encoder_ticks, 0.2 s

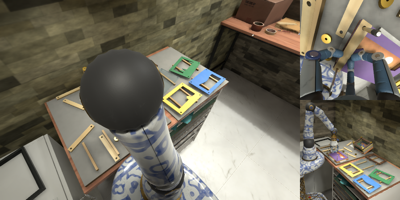R joints -71 11 -84 143 20 37 61, 325 -37 47, 2 2 -100, 1 -100 -2, 15, tips 0 -26 134, 8 7 133, -7 7 133. Torso joints 543. Base. Camera 0 103 663, 50 -40 -77, -63 -78 0
1239,2169,1091,3670,2273,2472,2740,15,0,-26,134,8,7,133,-7,7,133,543,0,0,2048

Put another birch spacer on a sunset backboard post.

1203,2163,1058,3670,2261,2477,2753,21,0,-29,133,11,9,133,-10,9,133,543,0,0,2048
